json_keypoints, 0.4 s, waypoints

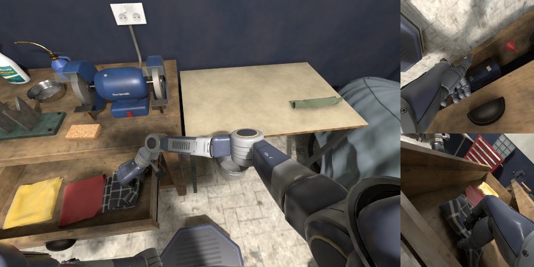R 358 236 757, -10 22 -97, -37 90 24, 22, tips 9 2 124, 19 36 119, 5 41 122, -12 47 122, -28 49 109. L 157 435 714, 100 9 1, -1 0 100, 0, tips 64 -96 80, 20 -33 103, 5 -36 101, -8 -31 95, -22 -29 72. Base. Head -8 53. Camera 106 -9 1400, 59 -8 -80, -14 -99 0
{"right": {"points": [370.0, 209.6, 873.2, 366.1, 216.7, 751.7, 350.6, 254.3, 761.6], "thumb": [8.7, 1.6, 124.4], "index": [19.4, 35.9, 119.4], "middle": [4.9, 40.9, 122.0], "ring": [-12.4, 47.3, 122.0], "little": [-27.8, 48.9, 109.2]}, "left": {"points": [37.3, 423.6, 713.1, 156.7, 434.8, 723.8, 156.8, 434.8, 703.8], "thumb": [64.4, -95.6, 79.9], "index": [19.7, -33.4, 102.9], "middle": [5.4, -35.5, 100.6], "ring": [-8.4, -30.7, 95.1], "little": [-22.1, -29.1, 72.4]}, "base": [0.0, 0.0, 0.000], "head": [-0.140, 0.927]}

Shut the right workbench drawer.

{"right": {"points": [366.2, 217.0, 877.8, 366.0, 217.1, 756.0, 350.8, 255.6, 763.3], "thumb": [8.8, 1.8, 124.4], "index": [19.3, 35.7, 119.3], "middle": [4.9, 40.7, 121.9], "ring": [-12.3, 47.5, 121.9], "little": [-27.8, 49.6, 109.2]}, "left": {"points": [37.4, 423.3, 713.9, 156.8, 434.6, 723.9, 156.8, 434.6, 703.9], "thumb": [64.5, -95.5, 79.9], "index": [19.6, -33.3, 102.9], "middle": [5.3, -36.4, 100.2], "ring": [-8.4, -30.6, 95.0], "little": [-22.2, -29.1, 72.5]}, "base": [0.0, 0.3, 0.000]}
